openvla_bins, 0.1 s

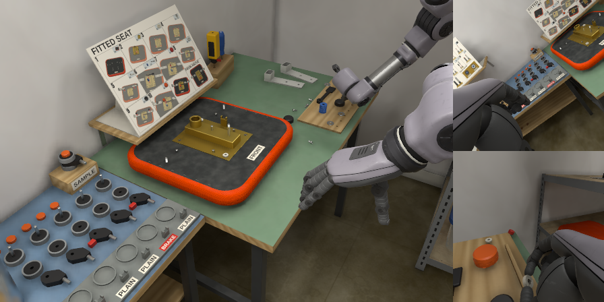R 475 -201 1608, -10 34 94, 96 -22 18, 6, tips 16 31 108, 22 60 109, 5 44 72, -11 40 64, -27 38 58. L 193 87 678, -1 83 56, 87 28 -40, 96, tips 15 12 123, 26 -105 124, 5 -106 125, -16 -106 122, -40 -102 103. Base. Camera 893, -3 -79 -62

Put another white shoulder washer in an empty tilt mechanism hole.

123 129 125 127 139 137 13 128 128 128 128 128 128 128 128 128 128 128 128 128 128 128 128 128 128 128 128 128 255 128 128 128 128 128 128 128 128 128 128 128 128 128 128 128 128 128 128
